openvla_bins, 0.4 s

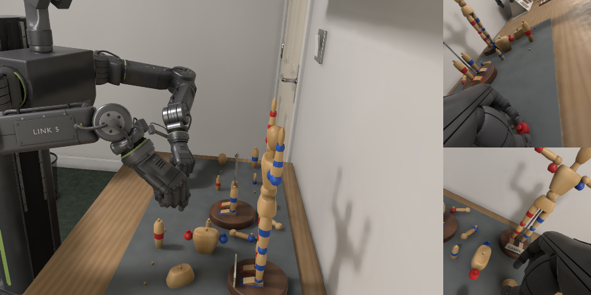R -99 114 736, 0 85 53, 94 18 -29, 16, tips 12 19 105, 12 59 105, 6 37 62, -9 34 55, -18 33 50. L -140 101 1100, -21 94 28, -51 -35 79, 7, tips 13 -25 105, 13 -50 105, 5 -37 58, -8 -34 52, -18 -33 47. Base. Camera 538, 6 -92 -38

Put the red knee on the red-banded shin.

128 128 128 128 128 128 51 128 128 128 128 128 128 128 128 128 128 128 128 128 128 128 133 116 120 129 124 126 0 128 128 128 128 128 128 128 128 128 128 128 127 128 128 127 128 128 128
